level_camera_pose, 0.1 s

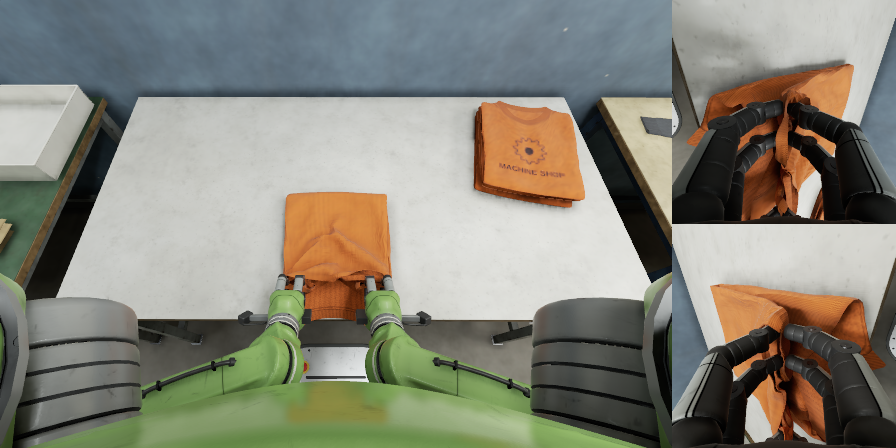R 92 704 194, 0 73 69, 0 69 -73, 1, tips 19 -9 146, 18 7 144, -18 8 145, -18 -8 145. L -97 704 195, 0 72 69, 0 -69 72, 0, tips 18 9 145, 18 -7 145, -18 -8 145, -18 8 145. Base. Head 0 63. Camera 771, 0 89 45, 100 0 0
R523676298500573569500569427001t500500500i500500500m500500500r500500500 L476676299500572569500431572000t500500500i500500500m500500500r500500500 B500500500 E500500

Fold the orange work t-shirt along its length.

R523678297500572569500569428000t500515493i500482492m500481490r500520490 L476678297500572570500430572000t500487494i500517491m500519491r500481490
